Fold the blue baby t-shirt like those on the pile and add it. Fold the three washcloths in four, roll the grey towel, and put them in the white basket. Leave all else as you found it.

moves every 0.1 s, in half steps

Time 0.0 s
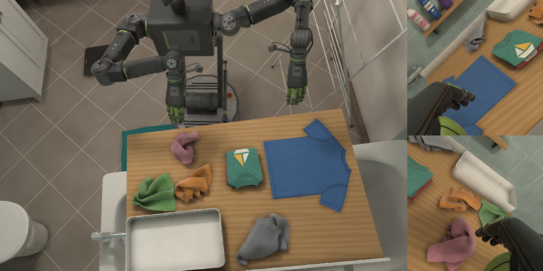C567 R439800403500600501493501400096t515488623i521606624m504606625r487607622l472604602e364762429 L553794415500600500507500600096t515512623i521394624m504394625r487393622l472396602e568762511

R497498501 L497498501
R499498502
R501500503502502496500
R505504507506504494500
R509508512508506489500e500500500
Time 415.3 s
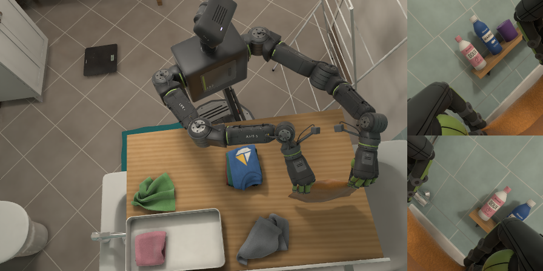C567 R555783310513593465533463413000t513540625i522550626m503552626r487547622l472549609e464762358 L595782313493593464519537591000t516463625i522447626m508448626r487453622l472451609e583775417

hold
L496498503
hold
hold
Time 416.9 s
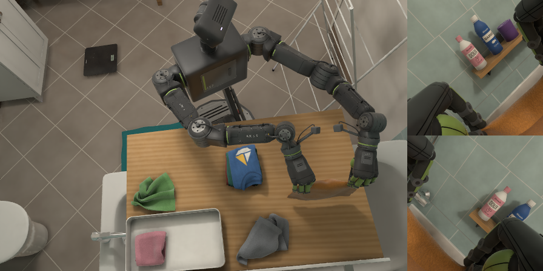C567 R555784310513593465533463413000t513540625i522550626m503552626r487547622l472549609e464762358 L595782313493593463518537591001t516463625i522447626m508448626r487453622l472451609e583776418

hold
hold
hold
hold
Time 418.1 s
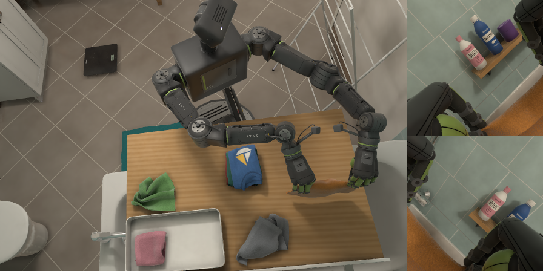C567 R555783310513593465533463413000t513540625i522550626m503552626r487547622l472549609e464762358 L595782313493593463518537591001t516463625i522447626m508448626r487453622l472451609e583776418

hold
hold
hold
hold
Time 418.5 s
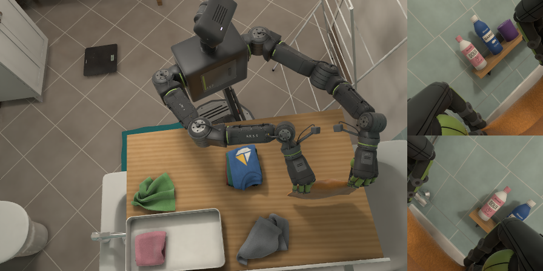C567 R555783310513593465533463413000t513540625i522550626m503552626r487547622l472549609e464762358 L595782313493593463518537591001t516463625i522447626m508448626r487453622l472451609e583776418

hold
hold
hold
hold
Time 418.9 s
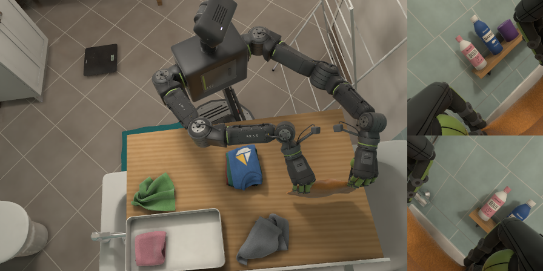C567 R555783310513593465533463413000t513540625i522550626m503552626r487547622l472549609e464762358 L595782313493593463518537591001t516463625i522447626m508448626r487453622l472451609e583776418

hold
hold
hold
hold
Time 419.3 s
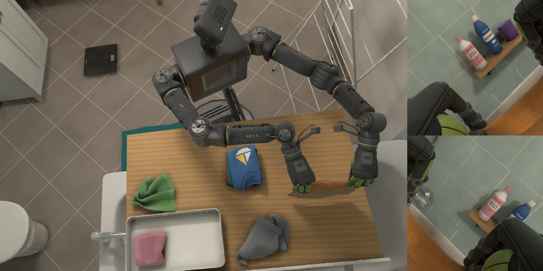C567 R555783310513593465533463413000t513540625i522550626m503552626r487547622l472549609e464762358 L595782313493593463518537591000t516463625i522447626m508448626r487453622l472451609e583776418

hold
R496518500498500499500e495506497 L496518500497500501500
R496540498496500498500 L496538500496500500500
R496544500496500498500 L498544504496500500500
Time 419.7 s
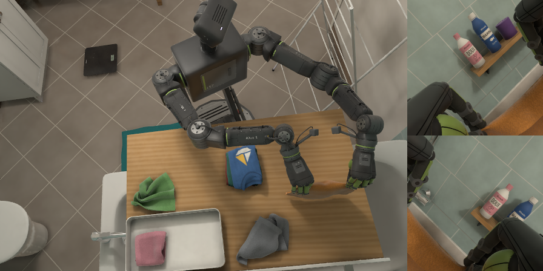C567 R555789309514592464533461414000t513540625i522550626m503552626r487547622l472549609e463764357 L595788313493592461518539590001t516463625i522447626m508448626r487453622l472451609e584779419

R497536505496500498500 L496536507495500502500
R496526516 L496526516e517522523
R495518527498500499500 L495516527
R491510534 L494508536
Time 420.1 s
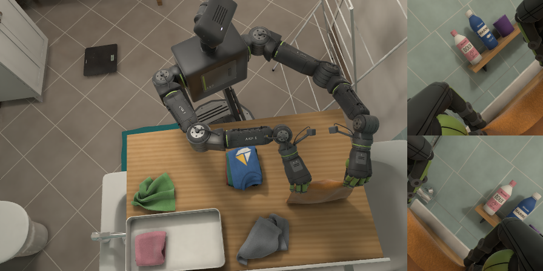C567 R554795313515591462532459415000t513540625i522550626m503552626r487547622l472549609e461768356 L595794317492591460518541590000t516463625i522447626m508448626r487453622l472451609e589785425

R493506537 L493504537
R493506537 L494506540
R493508542e502496501 L493508542
R494510545502500501500 L494510545
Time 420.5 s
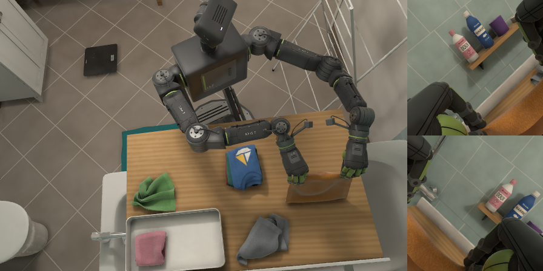C567 R553797322515591462532459415000t513540625i522550626m503552626r487547622l472549609e460768355 L594796325493591460518541590000t516463625i522447626m508448626r487453622l472451609e594789434

R495512547 L493510546502502501500
R493516551504500502500 L494514549503502499500
R492516548 L492516548503500499500
R496510529 L495510531
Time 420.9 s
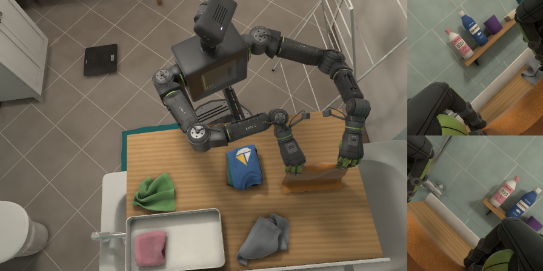C567 R553801332514592463533461414000t513540625i522550626m503552626r487547622l472549609e461769355 L593799336493592461518539590001t516463625i522447626m508448626r487454622l472451609e598791444

R497502510
hold
hold
hold
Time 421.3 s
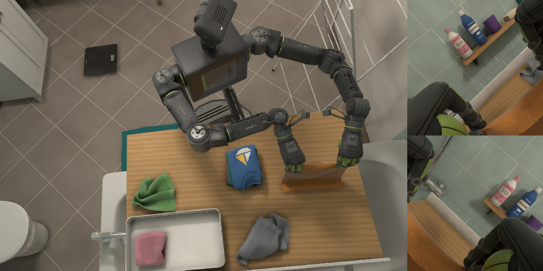C567 R553801332514592464533461414000t513540625i522550626m503552626r487547622l472549609e461769355 L593800336492592461518539590000t516463625i522447626m508448626r487454622l472451609e598792445

hold
R498496504
R498494504 L499496502
hold
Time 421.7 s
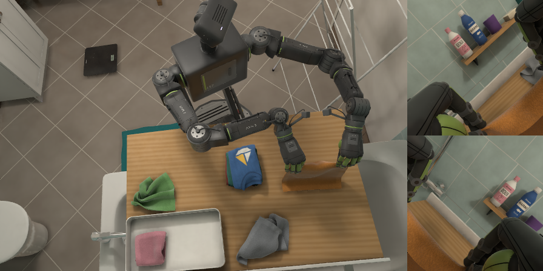C567 R553801333514592463533461414000t513540625i522550626m503552626r487547622l472549609e462769355 L594799336492592461518539590000t516463625i522447626m508448626r487454622l472451609e598792445

hold
R497498501 L497496501
hold
hold
